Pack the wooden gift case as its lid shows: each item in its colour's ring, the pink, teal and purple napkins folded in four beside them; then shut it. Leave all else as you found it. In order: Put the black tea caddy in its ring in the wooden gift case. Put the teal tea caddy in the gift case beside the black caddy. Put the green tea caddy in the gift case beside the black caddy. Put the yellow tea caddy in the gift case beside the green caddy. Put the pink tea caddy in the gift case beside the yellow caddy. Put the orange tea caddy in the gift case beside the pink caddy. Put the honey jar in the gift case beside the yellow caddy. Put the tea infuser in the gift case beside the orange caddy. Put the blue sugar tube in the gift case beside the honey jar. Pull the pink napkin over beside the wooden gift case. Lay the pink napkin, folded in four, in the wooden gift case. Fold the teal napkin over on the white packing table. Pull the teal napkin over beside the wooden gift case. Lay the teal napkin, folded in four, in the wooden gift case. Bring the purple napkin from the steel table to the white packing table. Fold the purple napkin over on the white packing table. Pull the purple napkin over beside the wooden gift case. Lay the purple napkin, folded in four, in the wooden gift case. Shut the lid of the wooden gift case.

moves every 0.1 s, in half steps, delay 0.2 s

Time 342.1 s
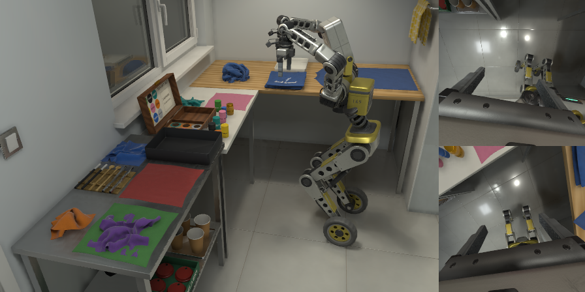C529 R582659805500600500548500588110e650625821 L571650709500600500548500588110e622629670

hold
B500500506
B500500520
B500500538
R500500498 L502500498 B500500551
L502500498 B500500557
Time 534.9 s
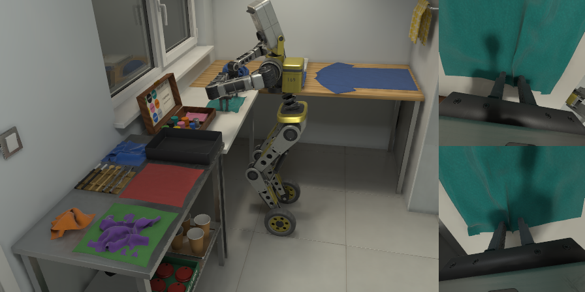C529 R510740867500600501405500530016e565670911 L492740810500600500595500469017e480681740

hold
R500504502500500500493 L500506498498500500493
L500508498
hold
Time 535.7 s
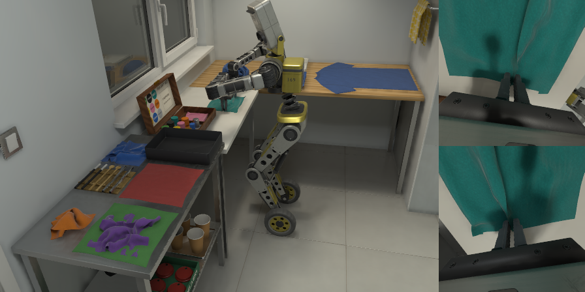C529 R510740867499600500405499530002e565670911 L492740810499600500595500469002e480680740

hold
hold
R500504502
hold
L500506498
hold
R502506502 L500508498
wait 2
R500504502
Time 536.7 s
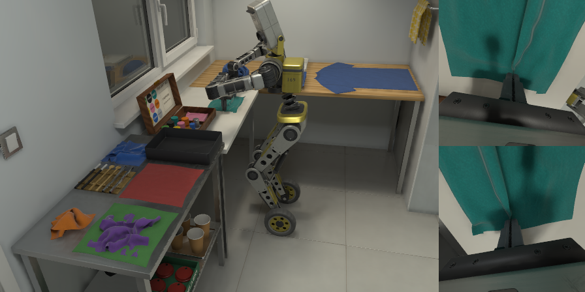C529 R510740867500600500405500530002e565670911 L492740810499600500595501469002e480681740

hold
R500506500
hold
hold
hold
R500504502
hold
hold
hold
hold
hold
R500506500
hold
hold
R500504502
hold
hold
hold
R500506500
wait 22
R500502502 L500504498500498498500
R500500500498500500500 L500502498
R500496500 L500496498
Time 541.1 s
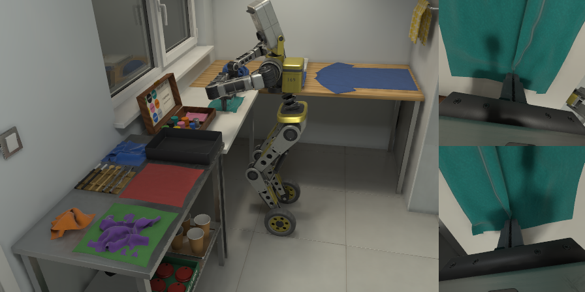C529 R510740867500600500405500530002e565670911 L492740810500600500595500470002e480681739

R502490500 L500490498
R502484500 L500486500
R500480500 L502482500500498500500
R500476500 L502474500
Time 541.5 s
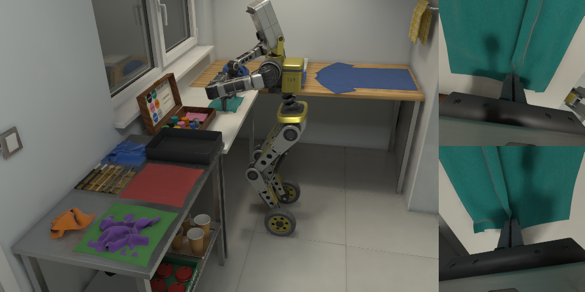C529 R510737867500600500405500530002e566669911 L492738810500600500595500470002e480680739

R502472498 L502470500
R502466498 L502466498
R502462500500498500500 L503462497
R502458498 L503458497
